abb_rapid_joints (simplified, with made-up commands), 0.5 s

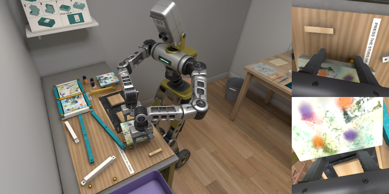R joints 81 -12 -80 55 -104 96 -4, 468 109 107, -1 -1 -100, 94 -34 -1, 66. L joints 79 43 -76 78 -100 94 103, 529 274 107, 1 1 -100, 94 -34 0, 66. Torso joints 404. Base. Camera 912 782 944, -49 -60 -63, -77 64 -1
T_ROB_R: MoveAbsJ [81.0,-11.7,-79.6,55.3,-103.9,95.7,-4.5], v10, fine, tool0;
T_ROB_R: g_MoveTo 66.0;
T_ROB_L: MoveAbsJ [78.9,43.3,-76.3,77.8,-100.1,94.3,103.2], v10, fine, tool0;
T_ROB_L: g_MoveTo 65.8;
Set_torso [403.8];
Set_base [0.0,0.0,0.0];

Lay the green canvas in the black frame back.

T_ROB_R: MoveAbsJ [81.1,-12.0,-79.4,55.0,-104.0,95.1,-4.1], v30, fine, tool0;
T_ROB_R: g_MoveTo 65.9;
T_ROB_L: MoveAbsJ [78.9,43.1,-76.1,78.3,-99.4,94.3,103.3], v50, fine, tool0;
T_ROB_L: g_MoveTo 65.7;
Set_base [0.0,0.0,-1.7];
